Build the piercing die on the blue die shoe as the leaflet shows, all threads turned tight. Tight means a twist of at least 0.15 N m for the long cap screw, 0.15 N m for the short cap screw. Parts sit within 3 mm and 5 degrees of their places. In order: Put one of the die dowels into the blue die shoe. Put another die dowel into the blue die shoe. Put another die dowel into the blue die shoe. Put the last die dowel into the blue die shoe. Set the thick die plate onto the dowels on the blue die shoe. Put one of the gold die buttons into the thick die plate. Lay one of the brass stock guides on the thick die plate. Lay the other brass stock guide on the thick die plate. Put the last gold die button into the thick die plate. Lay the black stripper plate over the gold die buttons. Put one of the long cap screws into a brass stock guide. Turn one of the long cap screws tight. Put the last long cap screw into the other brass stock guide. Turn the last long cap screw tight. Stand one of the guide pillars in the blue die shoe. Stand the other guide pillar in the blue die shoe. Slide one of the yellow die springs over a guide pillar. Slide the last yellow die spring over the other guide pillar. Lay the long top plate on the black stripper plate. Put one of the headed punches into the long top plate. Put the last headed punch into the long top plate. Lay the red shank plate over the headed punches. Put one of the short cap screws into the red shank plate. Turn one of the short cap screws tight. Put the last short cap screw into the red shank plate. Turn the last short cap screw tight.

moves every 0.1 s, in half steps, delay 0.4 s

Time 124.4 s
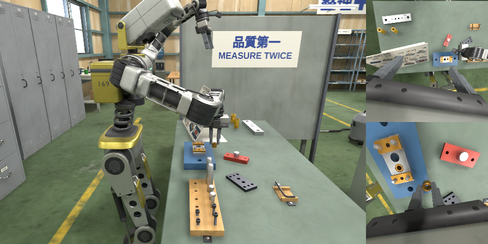C516 R533601502500600500600500498021e514545433 L535499567528596492471500404110e474472621

R467510527
R473508520
R480506516
R487504511
hold
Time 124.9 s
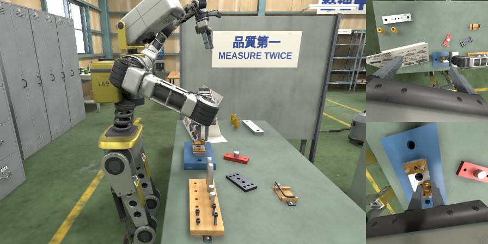C516 R522604515500600500600500498021e516549443 L535499567528596492471500404110e474472621

hold
hold
hold
hold
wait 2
R502504499
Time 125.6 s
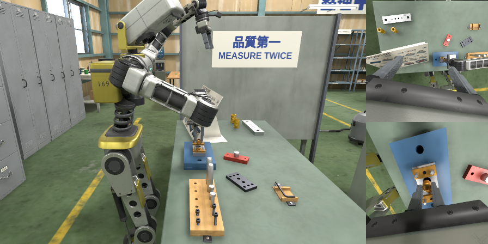C516 R519605517500600500600500498021e516550445 L535499567528596491471500404110e474472621

R502508499
R500510500
R500510500
R500512500
R500512500
R500510500
R500510500
R500512500
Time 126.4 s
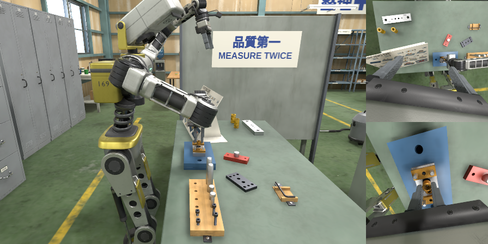C516 R519607517500600500600500498021e515551445 L535499567528596491471500404110e474472621

R500512500
R500512500
R500512500
R500508500
R500504500
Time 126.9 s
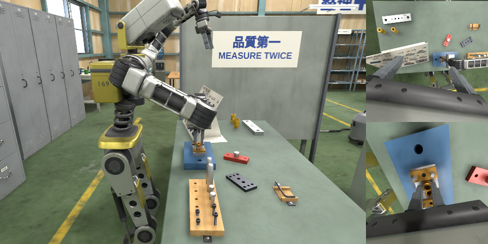C516 R519611517500600500600500498020e514553445 L535499567528596491471500404110e474472621

hold
hold
R500500500500500500514
hold
hold
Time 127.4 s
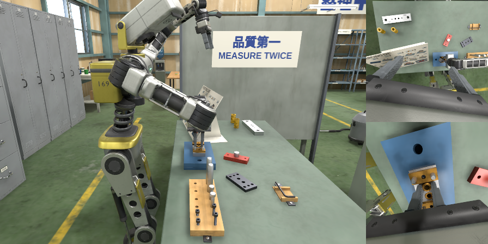C516 R519613517500600500600500498020e514553445 L535499567528596491471500404110e474472621

hold
R500498500
R500486500
R501472497500500500540
R509466484501498502540
R520466467500492500539
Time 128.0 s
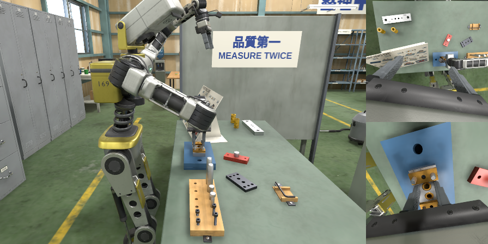C516 R519613517500600500600500498034e514553445 L535499567528596491471500404110e474472621

R531462451500488500500
R537460438500486500500
R544464427500484500500
R550470420500482500500
R552480415500482500500
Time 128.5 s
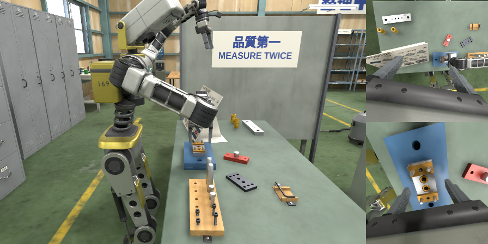C516 R522605512500600500600500502082e515548438 L535499567528596491471500404110e474472621

R555488412500482500500
R555500410500480500500
R554510413500480500500
R550522416500482500500
R548536421500482500500
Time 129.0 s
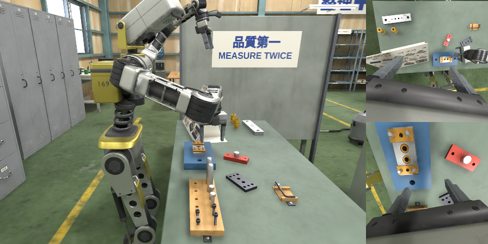C516 R535597490500600501598500518082e510539420 L535499567528596491471500404110e474472621

R541548432498484501500
R535552443497486499500
R527550456499488498500
R523544464500488500500
R517536470500490500500
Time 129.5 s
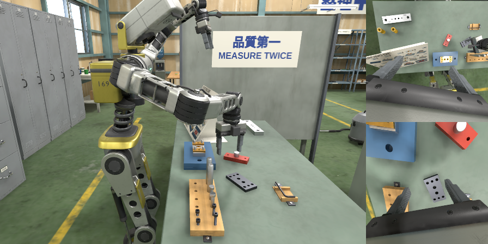C516 R549603467500600501594500535082e503539411 L535499567528596491471500404110e474472621

R513528478499494498500
R508516487
R503506497500498500500
hold
hold
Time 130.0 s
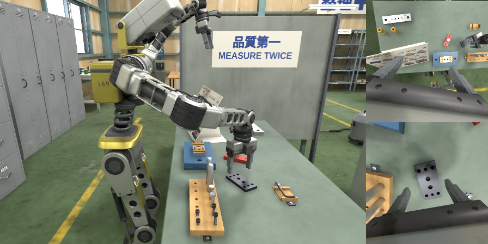C516 R555615456499600500589500545082e502542411 L535499567528596491471500404110e474472621

R501514502
R501530502
R501534502
R503528501499500498500
R500522500
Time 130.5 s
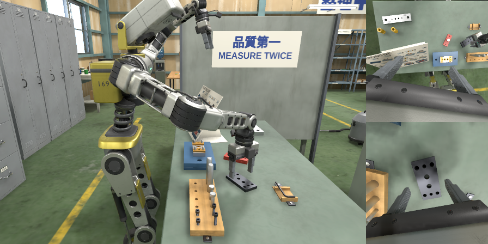C516 R556617456500600500589500546082e502543411 L535499567528596491471500404110e474472621

R500516500
R501510502
hold
R500500500
hold
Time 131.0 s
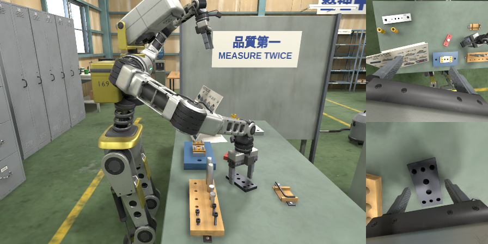C516 R556624456500600500589500546082e502546413 L535499567528596491471500404110e474472621

R500500500500500500460
R500500500500500500460
R500500500500500500460
R500500500500500500490
R500498500500500500490
R500494500500500500490
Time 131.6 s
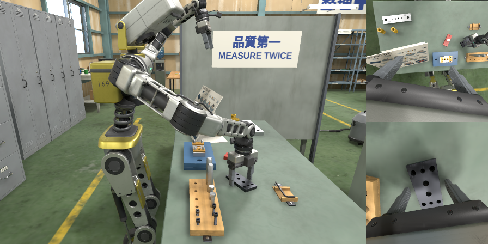C516 R556625456500600500589500546059e502546414 L535499567528596491471500404110e474472621

R500488500
R502478499
R501470502500502500500
R492458513500506500500
R484450525500508500500
R477442536500512500500
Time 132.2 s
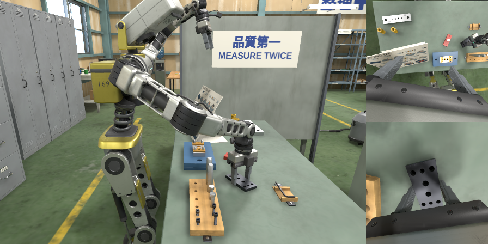C516 R556623456500600500589500546058e502545413 L535499567528596491471500404110e474472621

R473436544500514500500
R466434553500516500500
R460438561500518500500e513480508
R454450572500518500500e519486519
R449466578501518502500e523498528
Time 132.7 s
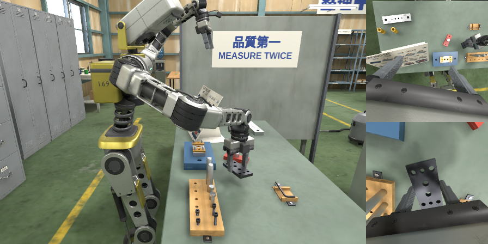C516 R551610463500600500593500538058e503541411 L535499567528596491471500404110e474472621

R446482581501518502500e524510538
R446490581500518500500e524514544
R444498582500518500500e525516551
R448502578500518500500
R453504570501516502500
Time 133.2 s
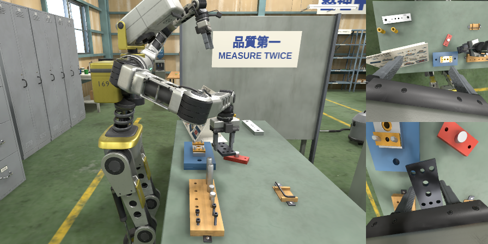C516 R539599483500600500598500521058e508540418 L535499567528596492471500404110e474472621

R458504562503514501500
R466506553502510499500
R471506542500508500500
R478504533500508500500
R482502528500506500500
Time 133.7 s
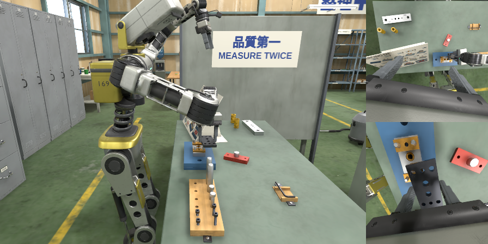C516 R525600503500600500600500505058e514545432 L535499567528596492471500404110e474472621

R486502520500504500500
R489502517500504500500
hold
hold
R500496500
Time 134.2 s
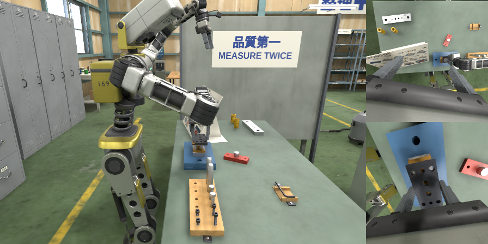C516 R519602512500600500600500499058e515548440 L535499567528596491471500404110e474472621

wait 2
R498500501
R498506501
R498508501
R499508498
R499508498
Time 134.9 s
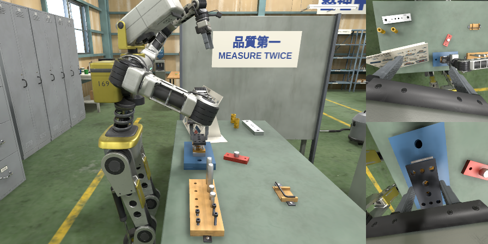C516 R519602514500600500600500497058e516548441 L535499567528596491471500404110e474472621

R500508500
R500508500
R500508500
R500508500
R500508500
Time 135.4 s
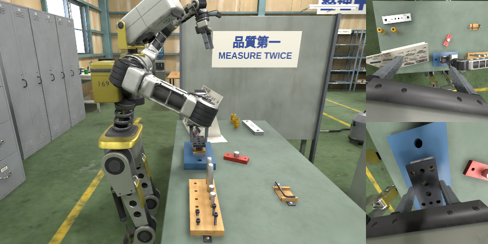C516 R518606513500600500600500497058e515550441 L535499567528596491471500404110e474472621

R498508501
R498506501
R500506500
R500504500
R500504500
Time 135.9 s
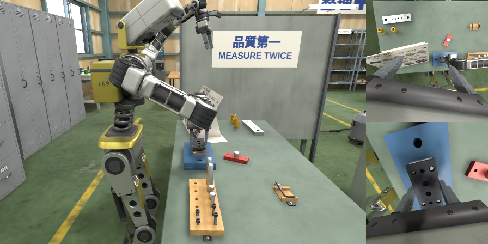C516 R518609514500600500600500497058e514551442 L535499567528596491471500404110e474472621

hold
hold
R500506500501500502516
R500502500
R500496500
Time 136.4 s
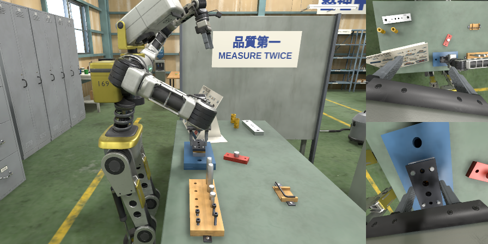C516 R518610514500600500600500498058e514551442 L535499567528596491471500404110e474472621

R500486500
R500472500
R501462496500500500490
R501466478500500500460
R502466459500500500465
R502462442
R502456434
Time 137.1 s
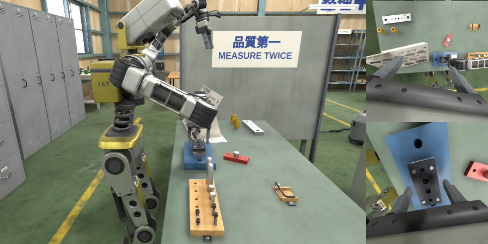C516 R518605513500600500600500498062e515549441 L535499567528596491471500404110e474472621

R502452423
R503452414
R503460409
R503468408
R503480403
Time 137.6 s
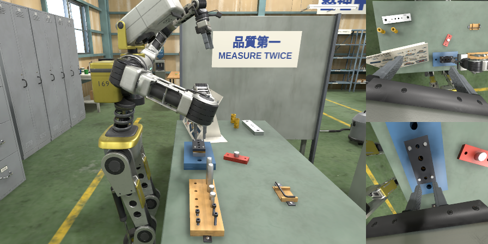C516 R519593497500600500600500498027e512542425 L535499567528596491471500404110e474472621

R505490401
R505496401
R504498399
R504500399
R502502399
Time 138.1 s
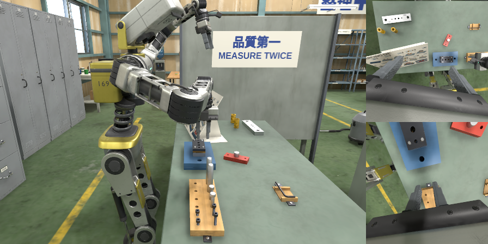C516 R520586471500600501600500498027e496534402 L535499567528596491471500404110e474472621

R505504401
R505510401
R503520403
R502530406
R502542412
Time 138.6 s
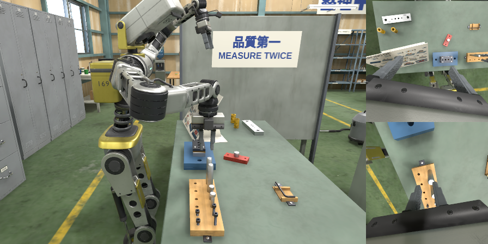C516 R521586443500600500600500498027e473528388 L535499567528596491471500404110e474472621

R502548418
R502548429
R502546440
R503540448
R501534455
